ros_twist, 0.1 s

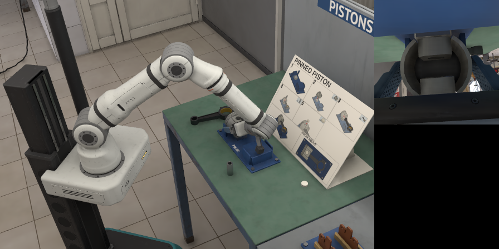R 496 298 62, -57 61 -54, -73 -68 0, 96. Camera 867 -1011 1136, -32 72 -61, 94 33 -10

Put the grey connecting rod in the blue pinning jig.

twist: {linear: {x: 0.022, y: -0.025, z: 0.167}, angular: {x: -0.01, y: -0.07, z: 0.09}}
gripper: {position: 0.096}
